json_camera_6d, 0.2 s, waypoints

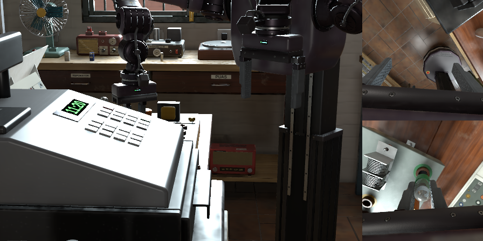R -123 18 1590, 1 97 26, -90 12 -42, 25. L 171 -46 1138, 1 97 25, -69 -18 70, 110. Base. Camera 561, 0 -97 -26
{"right": {"position": [-0.123, 0.018, 1.590], "rotation": [0.440, 0.224, -0.870, -0.898, 0.123, -0.422], "gripper": 0.025}, "left": {"position": [0.171, -0.046, 1.138], "rotation": [-0.722, 0.180, -0.668, -0.692, -0.181, 0.699], "gripper": 0.110}, "base": [0.000, 0.000, 0.000]}

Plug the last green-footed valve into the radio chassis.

{"right": {"position": [-0.123, 0.023, 1.591], "rotation": [0.443, 0.222, -0.869, -0.897, 0.124, -0.425], "gripper": 0.013}, "left": {"position": [0.171, -0.046, 1.138], "rotation": [-0.722, 0.180, -0.668, -0.692, -0.180, 0.699], "gripper": 0.110}, "base": [0.000, 0.000, 0.002]}
